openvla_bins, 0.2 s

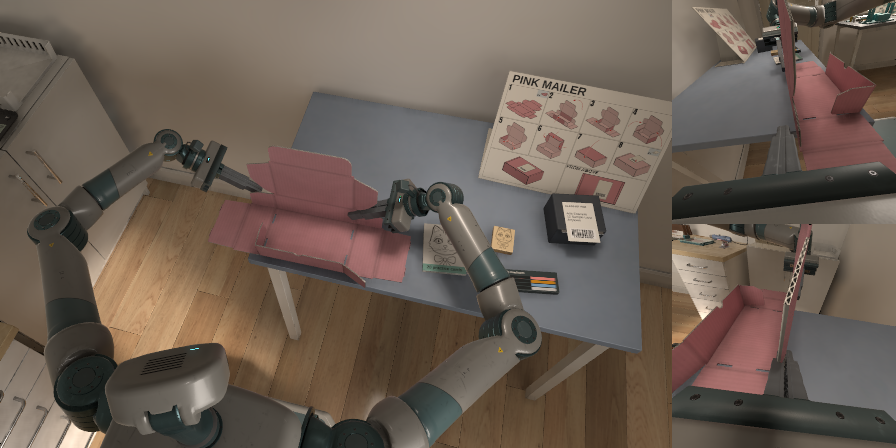R 48 -28 1357, -79 13 60, 24 -84 49, 2. L -217 -96 1421, 86 42 31, -24 84 -49, 0. Base. Camera 1207, -3 -51 -86

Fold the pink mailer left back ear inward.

128 128 128 128 128 128 0 128 131 126 128 128 128 0 128 128 128
